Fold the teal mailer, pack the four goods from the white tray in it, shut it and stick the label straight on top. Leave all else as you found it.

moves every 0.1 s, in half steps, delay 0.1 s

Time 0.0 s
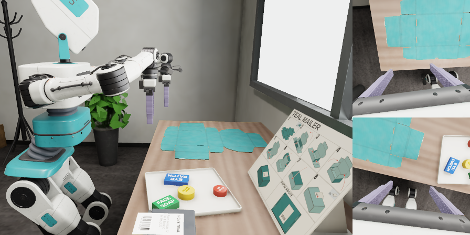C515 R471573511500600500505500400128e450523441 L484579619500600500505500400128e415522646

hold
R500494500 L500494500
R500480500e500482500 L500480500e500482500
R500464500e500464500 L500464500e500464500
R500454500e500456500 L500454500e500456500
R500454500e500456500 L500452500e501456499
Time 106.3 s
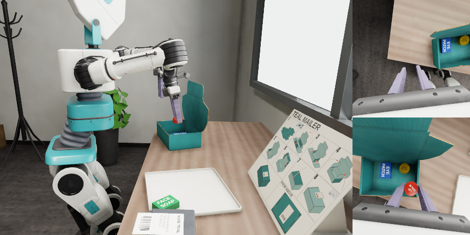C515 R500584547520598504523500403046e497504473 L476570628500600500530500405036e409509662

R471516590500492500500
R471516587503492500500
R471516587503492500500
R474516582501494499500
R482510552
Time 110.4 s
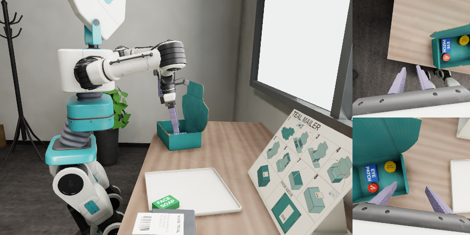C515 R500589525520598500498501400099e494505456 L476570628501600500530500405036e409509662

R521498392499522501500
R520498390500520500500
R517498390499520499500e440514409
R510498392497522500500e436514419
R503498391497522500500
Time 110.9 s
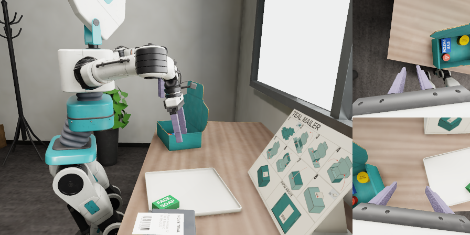C515 R505589495520598496477501403099e481509427 L476570628501600500530500405036e409509662

R496498390497522500500
R487498390499522501500
R483498392500522500500
R480498392499520499500
R477496392497520500500
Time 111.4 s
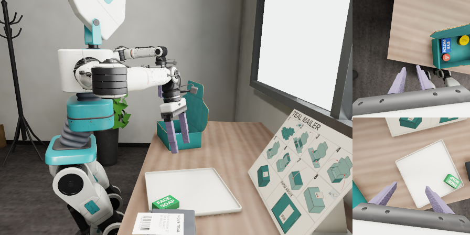C515 R503588465519598492458501409099e456519406 L476570629500600500530500405036e409509662

R477496392497522500500
R477498389497522500500e406550484
R477498389499522501500e408552491
R477498392499522501500
R478502398497522500500
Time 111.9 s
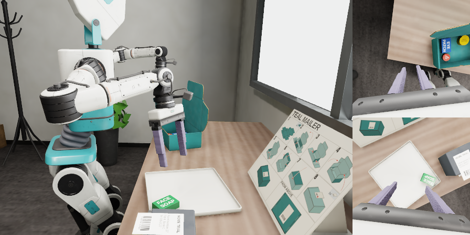C515 R497587434516598489440501420099e428533398 L476570628501600500530500405036e409509662

R482512410497520500500
R486522427497518500500e459518506
R492538452499518499500e473514505
R496550475500516500500e485506502
R497534489
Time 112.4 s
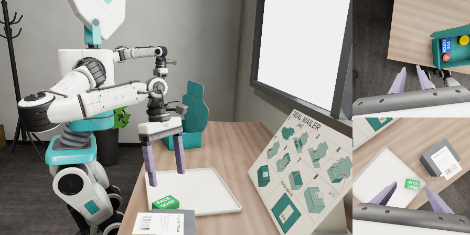C515 R493596414513598485426500433099e413539400 L476570629500600500530500405036e409509662

hold
hold
hold
R500518500499498499497
R497538500499496499496
R499542499500496500500
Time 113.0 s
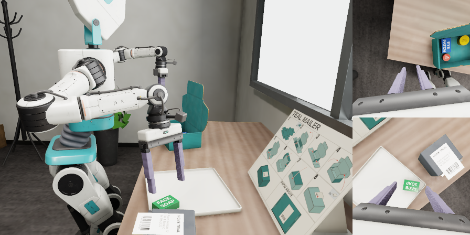C515 R492600414514598484426500433099e412539400 L476570629501600500530500405036e409509662

R500536500e496506502
R500534500
R500532500500500500497
R500532500
R501530501500500500497
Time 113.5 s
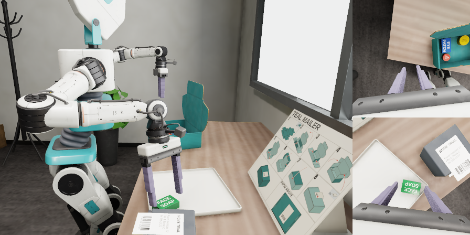C515 R492610414514598485427500432092e412539400 L476570628501600500530500405036e409509662

R500518500
hold
hold
R501500501501500499497
R501500501501500499496
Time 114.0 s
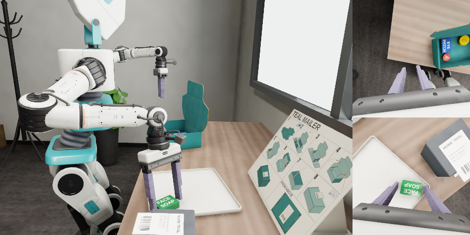C515 R492613414514598485427500432086e412539400 L476570629500600500530500405036e409509662

hold
R500500500500500500497
hold
R500500500499500501497
hold
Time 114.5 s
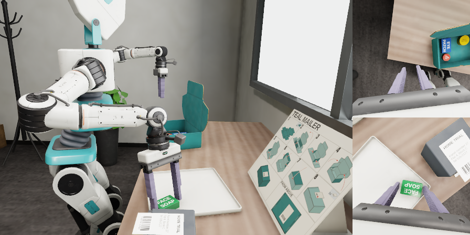C515 R492613414514598485427500432079e412539400 L476570629500600500530500405036e409509662

R500500500500500500497
hold
R500500500500500500497
hold
R500500500500500500497
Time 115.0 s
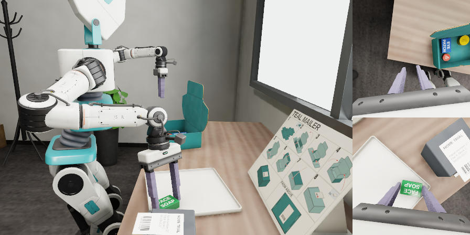C515 R492613414514598485427500432073e413539400 L476570629501600500530500405036e409509662

hold
R500500500500500500497
hold
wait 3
R500468500e493506502
R502440504500498500500e499504501
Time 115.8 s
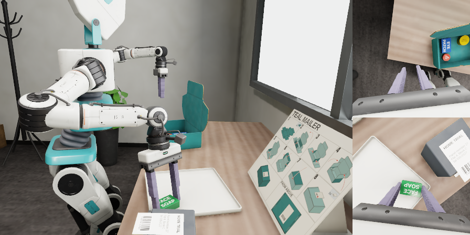C515 R492612414513598485427499432070e413539400 L476570629500600500530500405036e409509662

R507440522500494500500e513498498
R514454543500490500500
R525468570500484500500
R532482592500478500500
R537488602500476500500
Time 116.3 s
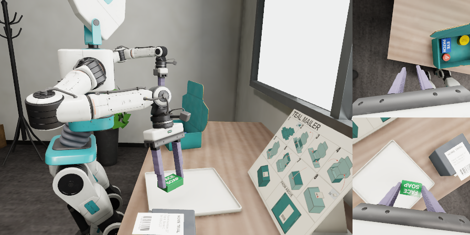C515 R498599429516598487436500423070e423535399 L476570628500600500530500405036e409509662

R537490605500476500500
R537490605500474500500
R537488605500474500500
R537488605503476500500
R534490605503476500500
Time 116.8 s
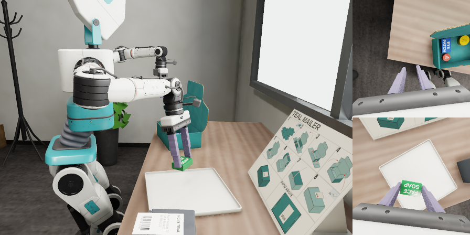C515 R506596455518598489454499411070e446524402 L476570628500600500530500405036e409509662

R528490605503476500500
R521488604501476499500
R513488601501476499500
R505490600501476501500e569466564
R498492599501476501500e564466570
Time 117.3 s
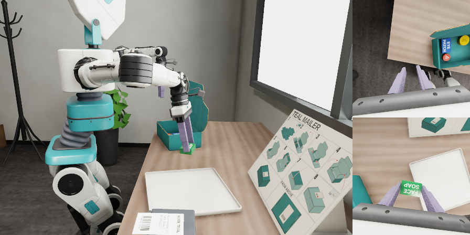C515 R512593487520598495478499402070e475512421 L476570628500600500530500405036e409509662

R491490598501478499500
R487490600501478499500
R487492597500478500500
R487492597501478501500e541484579
R486492598503478500500e534482581
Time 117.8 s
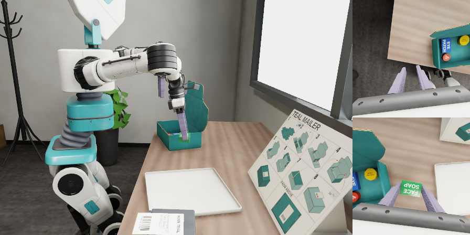C515 R509591511521598498497499400070e487507438 L476570629500600500530500405036e409509662

R488490598501478499500
R487490597500478500500
R486492598501478501500
R487492600503478500500
R487492597501478499500e509496585
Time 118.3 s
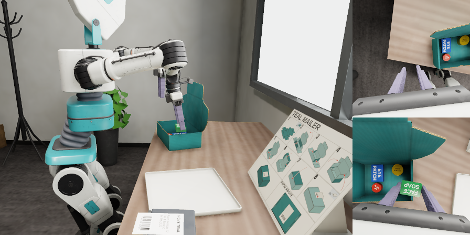C515 R504589541520598504520499402070e496504466 L476570629500600500530500405036e409509662

R488492590501478499500e503494579
R492494556
R496498519501496501500
hold
hold
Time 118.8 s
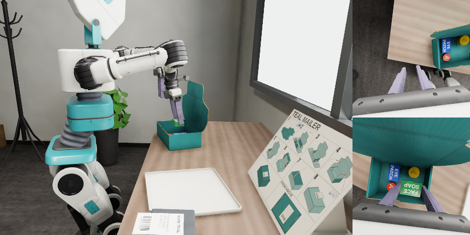C515 R502588554519598506530500405070e497504478 L476570628500600500530500405036e409509662

R501498499501500499500
hold
R501514499
R500538500
R500558500
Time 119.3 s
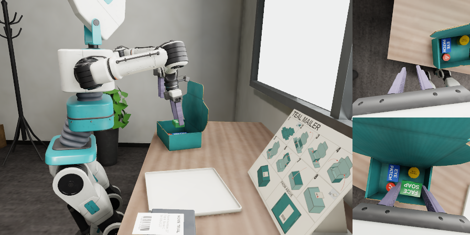C515 R502592554520598506530500405070e497506478 L476570629501600500530500405036e409509662

R500568500
R500568500
R501562499e503528511
R500550500
R500532500
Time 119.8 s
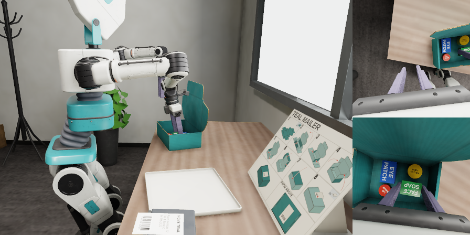C515 R503609554520598506530500405070e498515481 L476570629501600500530500405036e409508662

R500522500
R501518501
R500516500500500500512
hold
hold
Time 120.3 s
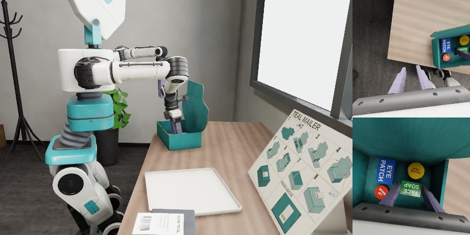C515 R503613554520598506530500405070e498518481 L476570629500600500530500405036e409509662

hold
hold
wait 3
R500460500 L517492491500522500500
R500422500 L532486483500544500500
R500410500e494446486 L536482479499552501500
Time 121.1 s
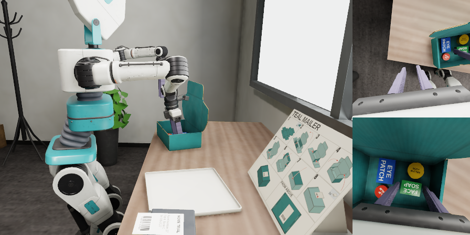C515 R503610554520598506530500405082e498516480 L477569628501600500524500403036e410508661

R500412500499496501500 L536482479500550500500
R506416497499486501500 L537482480500550500500
R512422492496476502460 L537484480500552500500
R521428486494462503460 L539484479500552500500
R525432485493450505460 L539484481500550500500
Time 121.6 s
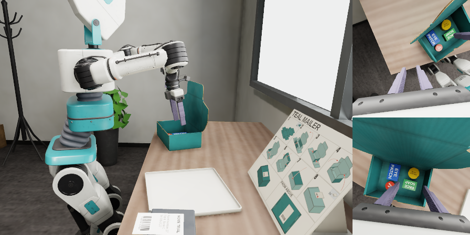C515 R505584553518598507543499410082e496503473 L489564622499600499470499405036e424507654

R528434482493446505500e493478475 L537482480500550500500e533486473
R528434482493444505461e492476482 L537482480501550499500
R528434482492444503500e494484486 L537482480500550497500
R528436482492444503500e495488493 L537482480499550499500
R530440479493444505500 L537484480500552500500
